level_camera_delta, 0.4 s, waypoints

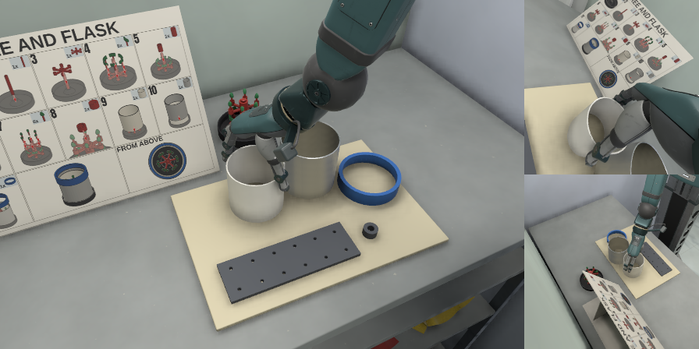R -15 482 486, 0 100 0, -79 0 62, 96, tips 15 -12 123, 21 103 125, 4 103 125. Base. Camera 573, 0 72 70, 100 1 0

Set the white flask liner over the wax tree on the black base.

R500500500500500500483t500513502i499489502m500495502 B500500500
